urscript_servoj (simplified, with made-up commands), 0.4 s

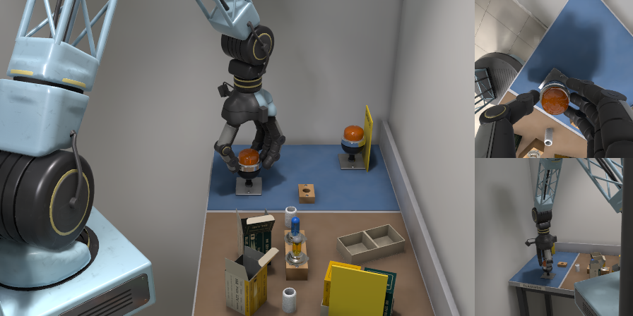R joints -32 33 -14 116 14 33 12, 606 202 78, -1 0 -100, 100 -8 -1, 54, tips 0 -38 175, 30 30 177, 0 39 178, -30 30 177. Torso joints 535. Camera -147 -747 803, 52 68 -51, 79 -62 -2
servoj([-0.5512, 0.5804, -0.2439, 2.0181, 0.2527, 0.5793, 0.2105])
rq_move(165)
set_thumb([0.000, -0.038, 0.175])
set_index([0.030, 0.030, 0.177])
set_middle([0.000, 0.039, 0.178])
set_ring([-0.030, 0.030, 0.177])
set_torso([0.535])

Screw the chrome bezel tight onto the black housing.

servoj([-0.7345, 0.6220, -0.4666, 2.0139, 0.4597, 0.6165, 0.9187])
rq_move(190)
set_thumb([0.000, -0.029, 0.174])
set_middle([0.000, 0.029, 0.176])
